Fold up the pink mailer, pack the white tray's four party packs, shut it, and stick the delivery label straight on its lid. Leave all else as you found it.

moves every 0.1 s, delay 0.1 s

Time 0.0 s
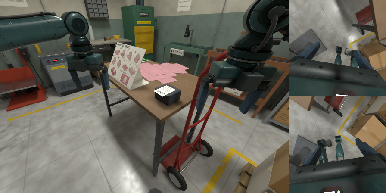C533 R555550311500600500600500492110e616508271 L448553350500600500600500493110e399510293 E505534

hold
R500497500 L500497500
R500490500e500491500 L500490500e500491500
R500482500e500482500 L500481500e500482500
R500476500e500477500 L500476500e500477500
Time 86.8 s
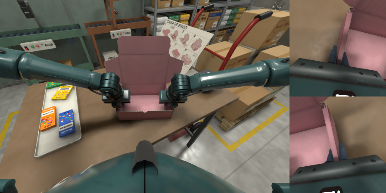C545 R530608345498591542600501503009e598530304 L471605343498592539600501503009e406524303 E500546

R502514498501502499508 L499504503504501499508
R502514497 L500510503
R501519497 L500518502
R501523497502501500508 L499525501502501500508
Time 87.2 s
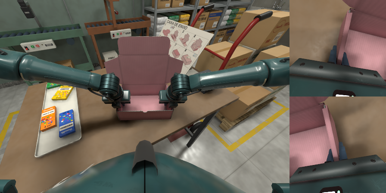C545 R530609345499592539600500502009e597530305 L471607344499591541600500503009e406525304 E500546

R501523497 L499524500
L499522499501501500508
R501523497
L499522500
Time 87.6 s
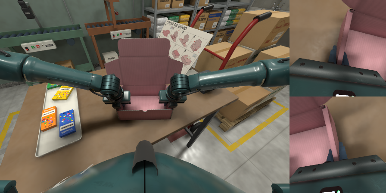C545 R530609346499592540600500502009e597531306 L471608345499592540600500503010e406526305 E500546

L499522500503501500500
hold
hold
R501513500503500500490 L500511501503501500490
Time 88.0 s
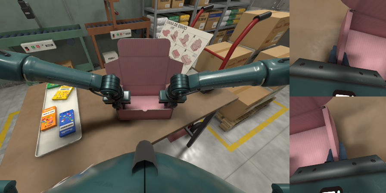C545 R530609346499592540600500502009e597531306 L471608345499592540600500503010e406525305 E500546

R501503503 L500502502
R500497503 L501496503
R500493502 L501492501
R500493496502498500500 L501492491502499500500e500492499
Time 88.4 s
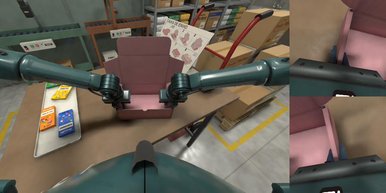C545 R530607345499591542600500503009e598529304 L471605344499591542600500503009e406524303 E500546

R500495491500495500500 L501494480500496500500
R499499485500492499500 L501498468500493500500
R498501481500491499500 L501500461500491500500
R498501482500492500500 L501500465500492500500
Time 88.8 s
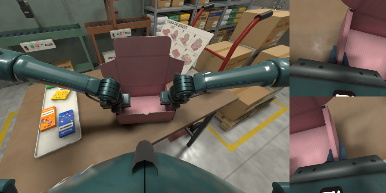C545 R530606340495590542599500513009e601529302 L471605332494590542599500514009e406523303 E500546

R499502487499494500500 L501501474500495500500
R499506494 L501505486499497500500
R500510498 L500509495
R500510500 L500509499
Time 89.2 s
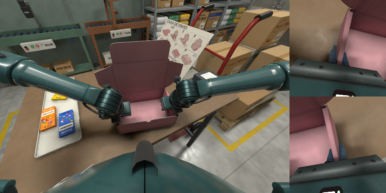C545 R529607336492591541598500519009e602529301 L471606325492591541598500519009e407524304 E500546

R500507500 L500507500
L500504500501501500500
hold
hold
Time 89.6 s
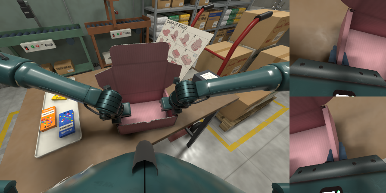C545 R529608336492591540598500519009e601530302 L471607325492591540598500519009e407525304 E500546

R503505500502500500515 L501502500502500500515
R505504500 L502500499
R505504499
R504502499501500501517 L500499500501500501516
R504492494501500501500 L501489495
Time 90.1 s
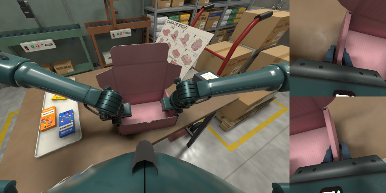C545 R530608336492591541598500519024e602530301 L472607325493591541598499520024e408525304 E500546

R504479489e508486492 L502476489
R503462483 L503461483e499475494
R505455479 L502454480e497468490
R506459482 L493456481
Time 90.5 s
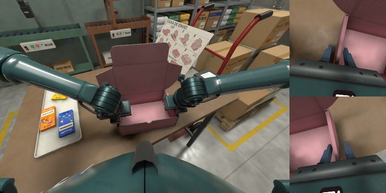C545 R532599332492591541598500519036e606524298 L473597320492591541598500520036e407520303 E500546

R508469489 L479465484
R512477499497499502500 L464479492
R517483505494499505464 L453493499
R520487510491498509500 L449501502499500500500
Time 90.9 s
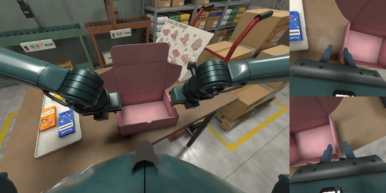C545 R536584327489591539598503520036e615518288 L462582314492591542598500520036e391513288 E500546

R520491512489497512500 L448503504498501500540
R520493514488496514500 L450503507497502500540
R520494514488496514500 L451504512496502500540e470520451
R520494514488496513500 L454504519495502500540
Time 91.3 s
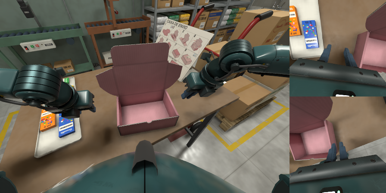C545 R545580332471593523595524522002e623523278 L441583316494592539598499518051e373522266 E500546

R519493514488497513500 L457504526495502500534
R519493514488497514500 L460504531495503500500
R520493514488496514500 L462504533495503500500
R521493513488496513500 L462504534495502500500
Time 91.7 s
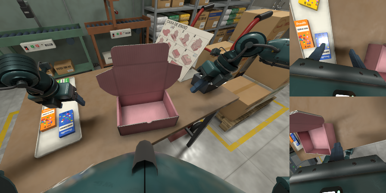C545 R553577338453588505587545520000e625527277 L423585327496595532599500514087e370527259 E500546

R519493513488496513500 L462504535495502500500
R515493511490497511500 L463503535495503500500
R511495508493498508500 L463503534495503500500e507493516
R506498504e497498504 L462503534495502500500
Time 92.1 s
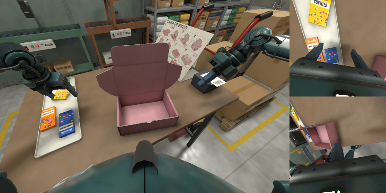C545 R561574343438578489576563516000e622530280 L407586342498597524599500510089e372526264 E500546

R502500501499500501500 L462503534496502500500
L462503534496502500500
R500500500 L463503533495502500500
L470502528496502500500
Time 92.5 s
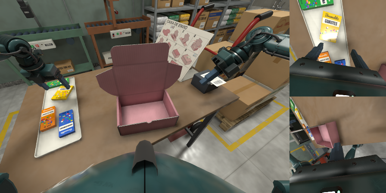C545 R562574344437576488575564515000e622529281 L391587356499598517600500507089e378524275 E500546

L478502520498502500500
L488501510
L496500503500500501500
hold
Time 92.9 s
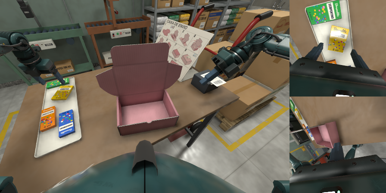C545 R562574344437577488575564515000e622529281 L383588363500599514600499505089e381525280 E500546

hold
hold
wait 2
R500499499 L499499500
R500499498
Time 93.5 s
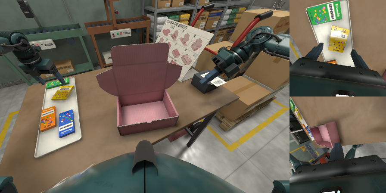C545 R562574344437577488575564515000e622529281 L383588363499599514600500505089e381525280 E500546

hold
R500500500
hold
L500507501
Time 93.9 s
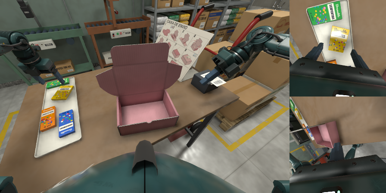C545 R562574343437577488575564515000e622529280 L383587363499599514600500505089e381525280 E500546

L501525506
L501540510
L501542508
L501534503e502520504
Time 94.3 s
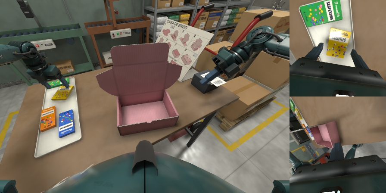C545 R562574343437577488575564515000e622529280 L383601366500599514600500505089e383530284 E500546

L500523500e500517502
L499515499e499512500
L500508500e499507500
L500504500e499504500
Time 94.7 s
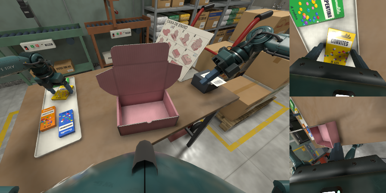C545 R562574343437577488575564515000e622529280 L383608366499599514600500505089e383536285 E500546

Le500502501
hold
hold
L500501500500499500478
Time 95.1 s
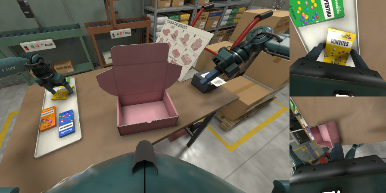C545 R562574343437577488575564515000e622529281 L383608366500599514600500505089e383536285 E500546

hold
hold
hold
hold
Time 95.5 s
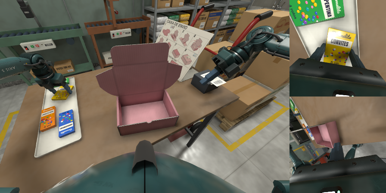C545 R562574343437577488575564515000e622529281 L383608366500599514600499506073e383536285 E500546

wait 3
L500494500
L500485499
L503468498
L507455494
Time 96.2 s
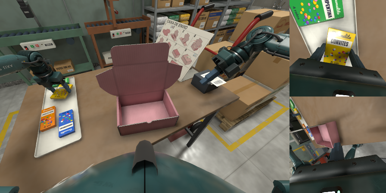C545 R562574343437577488575564515000e622529280 L384602365500599514600500506073e382534283 E500546

L517458483
L528471471
L535484464499498500500
L538491461
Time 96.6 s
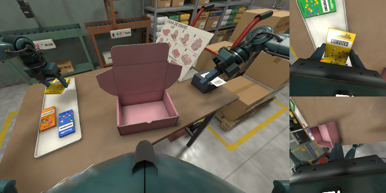C545 R562574343437577488575564515000e622529281 L394588355499599515600500507073e376529274 E500546

L539495460499498499500
L539496459500497499500
L539496459
L539495460499498500500
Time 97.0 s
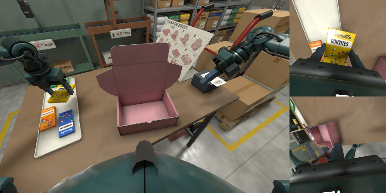C545 R562574343437577488575564515000e622529281 L410586338498599515599500510073e372529265 E500546

L539495460499498500500e497496492
L540496461499497499500
L542496463
L545496468499498499500
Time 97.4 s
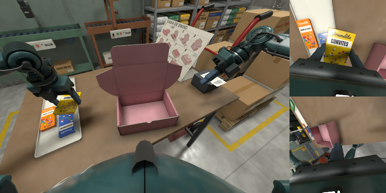C545 R562574344437577488575564515000e622529281 L424585324498599514599500514073e371528263 E500546

L550497481500498500500
L554499493500497500500e525484543
L555500503e534483549
L555499509499498499500e539485548
